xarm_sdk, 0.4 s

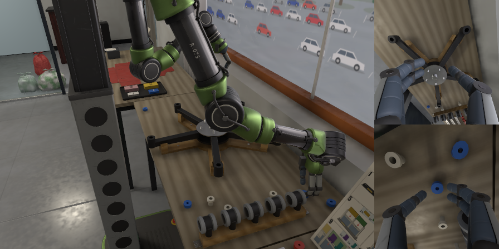R 532 -302 45, -1 1 -100, -28 -96 -1, 40, tips 0 -29 145, 12 28 147, -12 28 146. L 448 300 292, 0 0 -100, 86 -51 0, 47, tips 0 32 146, 12 -31 146, -12 -32 146. Base. Camera -81 -875 740, 26 83 -50, 95 -32 -3
right.set_servo_cartesian([531.8, -302.5, 44.8, -179.7, 0.4, -16.0])
right.set_gripper_position(267)
right.move_thumb(0.0, -28.7, 145.0)
right.move_index(11.5, 27.8, 146.8)
right.move_middle(-11.5, 28.2, 146.4)
left.set_servo_cartesian([447.9, 299.5, 292.1, 179.9, -0.1, 59.5])
left.set_gripper_position(314)
left.move_thumb(0.0, 32.2, 145.7)
left.move_index(11.5, -31.2, 146.3)
left.move_middle(-11.5, -31.7, 146.2)
base.move(0.0, 0.0, 0.0)

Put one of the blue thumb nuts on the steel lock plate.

right.set_servo_cartesian([531.7, -303.8, 18.1, -179.7, 0.3, -16.0])
right.set_gripper_position(266)
right.move_thumb(0.0, -28.4, 145.2)
right.move_index(11.5, 28.4, 146.7)
right.move_middle(-11.5, 28.3, 146.3)
left.set_servo_cartesian([447.8, 299.5, 292.2, 180.0, -0.1, 59.5])
left.move_thumb(0.0, 31.9, 145.7)
left.move_index(11.5, -31.3, 146.2)
left.move_middle(-11.5, -32.2, 146.2)
base.move(-0.1, -0.1, 0.0)
